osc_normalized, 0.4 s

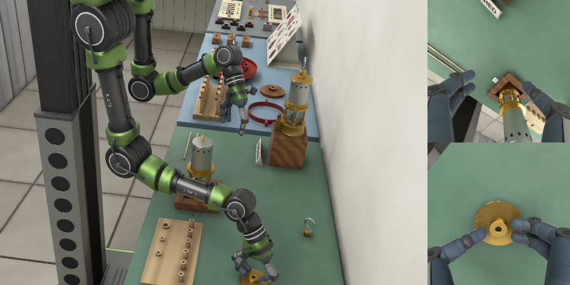R 530 -387 862, 2 -1 -100, -83 56 -2, 34, tips 0 -26 130, 12 25 130, -12 25 131. L 426 96 1071, 0 0 -100, 59 -81 0, 76, tips 0 47 145, 12 -46 147, -12 -46 147. Base. Camera 420 -1333 1901, -3 84 -54, 99 9 8

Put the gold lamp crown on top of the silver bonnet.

[-0.001, 0.000, -0.053, 0.000, 0.000, 0.000, 0.47, 0.000, 0.000, 0.000, 0.000, 0.000, 0.000, 0.000, 0.000, 0.000, 0.000, 0.000, 0.000, 0.000, 0.000, 0.000, -0.21, 0.000, 0.000, 0.000, 0.000, 0.000, 0.000, 0.000, 0.000, 0.000, 0.000, 0.000, 0.000]
